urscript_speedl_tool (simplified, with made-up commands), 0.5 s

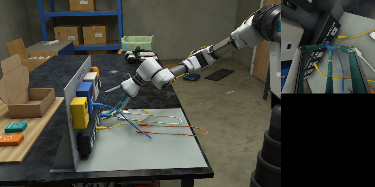R -169 477 1011, -71 70 -1, 70 71 3, 23, tips 0 -18 199, 8 16 201, -8 16 201. Camera 541, -1 36 93, 100 2 0

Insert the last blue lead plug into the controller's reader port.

speedl(in_tool([-0.001, 0.017, -0.004, 0.00, 0.00, 0.00]), a=5)
rq_move(237)
set_thumb([0.000, 0.000, 0.000])
set_index([0.001, 0.008, 0.002])
set_middle([0.001, 0.011, 0.002])
